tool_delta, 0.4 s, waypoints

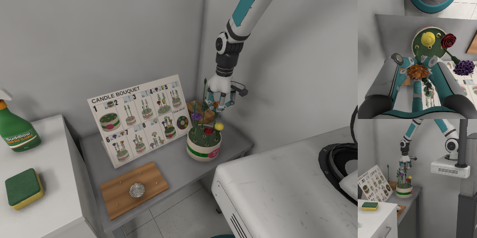R 167 410 595, 0 100 0, -95 0 32, 11, tips 0 -15 144, 12 -3 145, 7 11 145, -7 10 146, -12 -3 146. Camera 628, 1 62 78, 100 -2 0

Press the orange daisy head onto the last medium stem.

R500500510500500500489t500505498i484508489m489488490r510488491l518509488
